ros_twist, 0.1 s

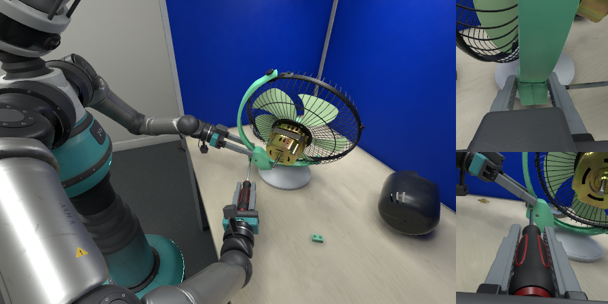R 420 -118 78, 46 89 1, 88 -45 15, 30. L 495 38 90, 84 -42 -35, -45 -89 0, 38. Camera 256 -515 507, 22 78 -58, 95 -30 -3

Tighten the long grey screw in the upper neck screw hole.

right_twist: {linear: {x: -0.005, y: 0.003, z: -0.007}, angular: {x: -1.02, y: -2.00, z: 0.08}}
right_gripper: {position: 0.000}
left_twist: {linear: {x: 0.000, y: 0.000, z: 0.000}, angular: {x: 0.00, y: 0.00, z: 0.00}}
left_gripper: {position: 0.026}
